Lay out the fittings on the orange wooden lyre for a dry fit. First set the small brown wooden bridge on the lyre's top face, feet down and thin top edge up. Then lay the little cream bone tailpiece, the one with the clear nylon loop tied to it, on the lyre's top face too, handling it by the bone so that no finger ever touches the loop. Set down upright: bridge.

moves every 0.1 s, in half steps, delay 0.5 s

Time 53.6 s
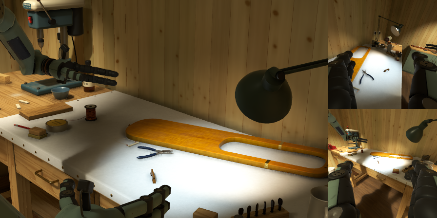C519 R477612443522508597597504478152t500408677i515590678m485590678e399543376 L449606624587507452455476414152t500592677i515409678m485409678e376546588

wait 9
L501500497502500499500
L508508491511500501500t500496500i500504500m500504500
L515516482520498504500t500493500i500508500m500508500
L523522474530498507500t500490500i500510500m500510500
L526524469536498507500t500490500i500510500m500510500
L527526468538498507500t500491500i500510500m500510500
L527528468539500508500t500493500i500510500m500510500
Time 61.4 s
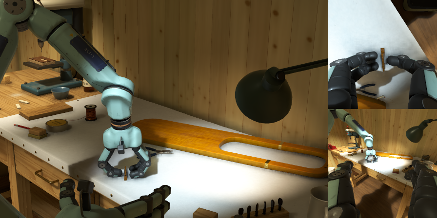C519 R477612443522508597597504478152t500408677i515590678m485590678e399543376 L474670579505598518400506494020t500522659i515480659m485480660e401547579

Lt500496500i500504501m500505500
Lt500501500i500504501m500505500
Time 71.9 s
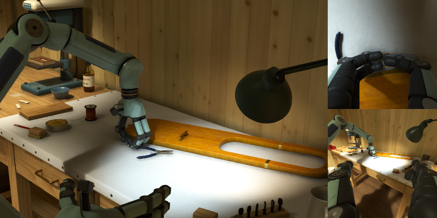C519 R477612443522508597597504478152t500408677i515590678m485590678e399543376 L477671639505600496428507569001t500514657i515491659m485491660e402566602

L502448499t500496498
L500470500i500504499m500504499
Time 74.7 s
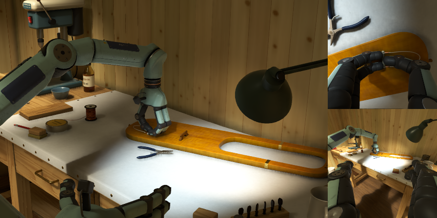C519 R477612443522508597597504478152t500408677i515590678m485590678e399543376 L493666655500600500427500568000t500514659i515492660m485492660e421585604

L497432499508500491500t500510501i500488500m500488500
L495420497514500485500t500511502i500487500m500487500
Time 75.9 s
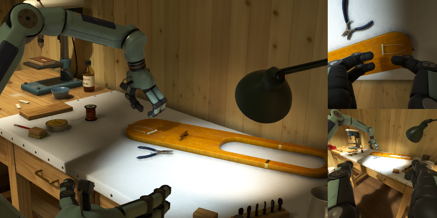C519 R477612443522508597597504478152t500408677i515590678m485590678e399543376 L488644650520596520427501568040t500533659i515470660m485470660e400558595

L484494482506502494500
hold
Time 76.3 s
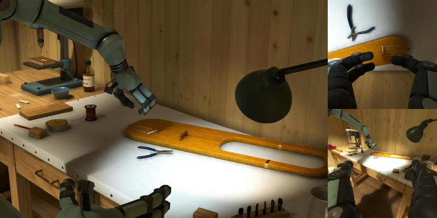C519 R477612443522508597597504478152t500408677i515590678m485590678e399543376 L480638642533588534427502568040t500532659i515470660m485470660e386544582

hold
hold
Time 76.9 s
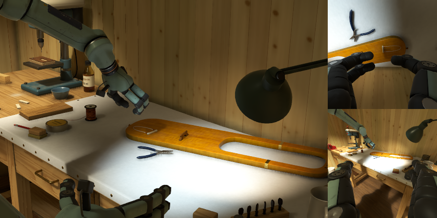C519 R477612443522508597597504478152t500408677i515590678m485590678e399543376 L477636638538585537427502569040t500532659i515470660m485470660e380539575

hold
hold
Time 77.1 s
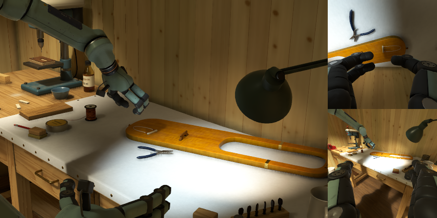C519 R477612443522508597597504478152t500408677i515590678m485590678e399543376 L477636638538585537427502569040t500532659i515470660m485470660e380539575

hold
hold
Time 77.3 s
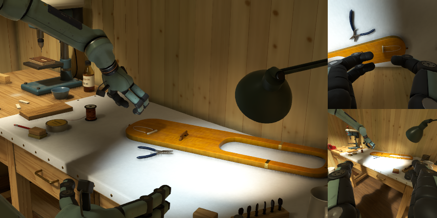C519 R477612443522508597597504478152t500408677i515590678m485590678e399543376 L477636638538585537427502569040t500532659i515470660m485470660e380539575

hold
hold
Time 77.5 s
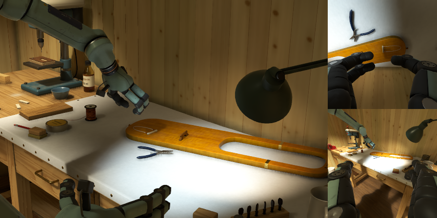C519 R477612443522508597597504478152t500408677i515590678m485590678e399543376 L477636638538585537427502569040t500532659i515470660m485470660e380539575

hold
hold
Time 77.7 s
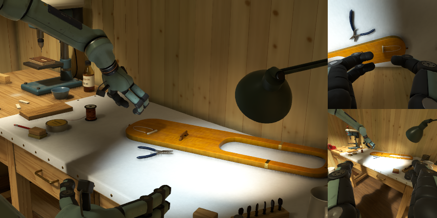C519 R477612443522508597597504478152t500408677i515590678m485590678e399543376 L477636638538585537427502569040t500532659i515470660m485470660e380539575

done
